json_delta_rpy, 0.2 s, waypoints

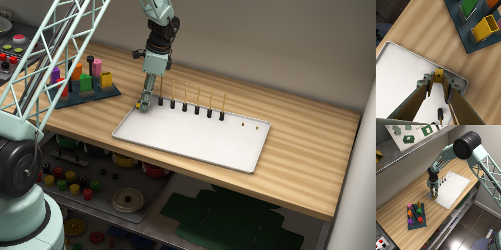R 832 33 883, -7 16 -98, 91 40 0, 26. Base. Camera -692 -732 1987, 76 29 -57, 40 -91 7

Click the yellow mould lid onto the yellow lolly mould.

{"arm": {"position": {"x": 0.4, "y": 3.6, "z": 27.0}, "rotation": {"roll": 0.0, "pitch": -0.1, "yaw": 0.0}, "grip": 0.00}, "base": {"forward": -0.1, "left": -0.2, "turn_left": 0.0}}
